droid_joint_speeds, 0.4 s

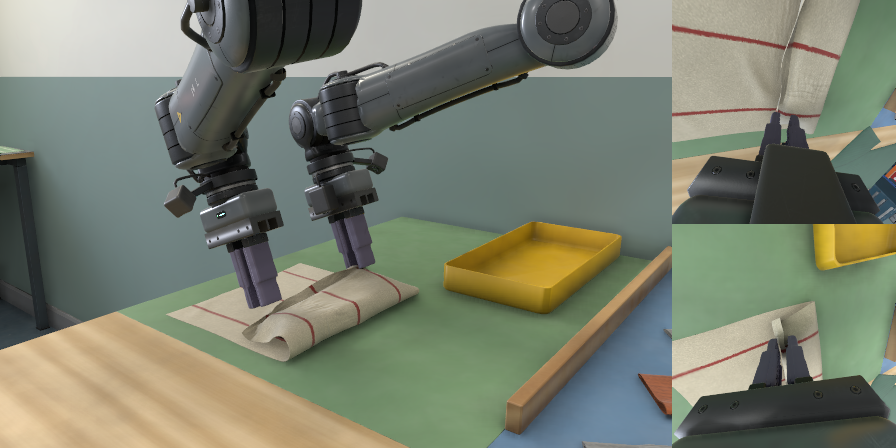R joints 2 -4 -32 72 27 -97 -102, 301 -78 49, -36 -11 -93, -88 -28 37, 13. L joints -13 -9 -4 85 -29 -94 -40, 246 99 49, -36 -11 -93, -88 -28 37, 13. Torso joints 658. Base. Camera -384 374 315, 83 -50 -25, -52 -85 -1

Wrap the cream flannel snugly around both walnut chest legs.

[-0.02, 0.05, -0.05, 0.15, 0.01, -0.02, 0.02, 0.86, -0.04, 0.02, -0.03, 0.14, 0.00, -0.01, 0.04, 0.86, 0.000, 0.000, 0.000, 0.000]
